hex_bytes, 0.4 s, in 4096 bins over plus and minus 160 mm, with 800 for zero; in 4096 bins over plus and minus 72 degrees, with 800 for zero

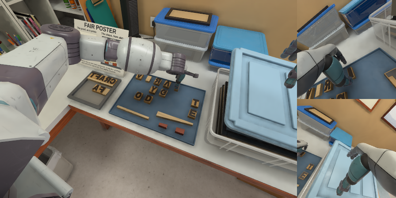R 421 266 320, 0 100 0, 50 0 87, 119, tips 21 -14 152, 30 130 154, 6 130 155. L 186 610 593, 1 100 2, -36 2 -93, 37, tips 21 -18 153, 22 -97 155, 9 -55 92. Camera 1465, 0 80 60, 100 0 0

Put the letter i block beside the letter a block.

7FE8018008008008000008008008008008008008008008007EB81F981800800800AFA800800800800800800800800800
